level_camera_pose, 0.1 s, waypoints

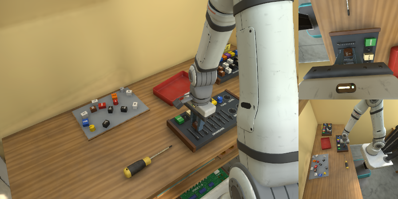R 139 625 562, 0 100 0, -54 0 84, 25. Base. Camera 1541, -4 66 75, 100 6 0
R535656390500600500446500584025 B500500500

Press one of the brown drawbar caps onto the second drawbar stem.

R535661391500600500446500584000
